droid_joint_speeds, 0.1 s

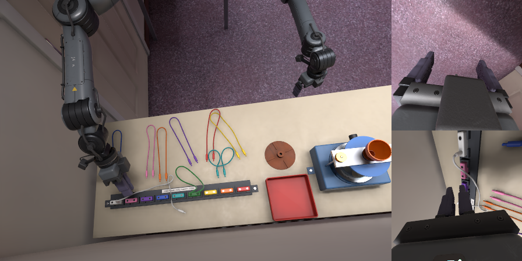R joints 78 79 -91 66 -40 7 4, 564 -695 873, 61 -6 -79, -77 22 -60, 14. L joints 5 -1 -17 89 6 -94 12, 444 130 629, 0 0 -100, 0 -100 0, 94. Torso joints 339. Base. Camera 791 -454 1638, -37 5 -93, 43 89 -12

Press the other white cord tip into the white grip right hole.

[0.21, -0.34, -0.22, -0.47, -0.10, 0.48, -1.97, 0.86, -0.01, 0.00, 0.00, 0.01, 0.00, 0.00, 0.00, 0.00, 0.001, 0.000, 0.000, 0.00]
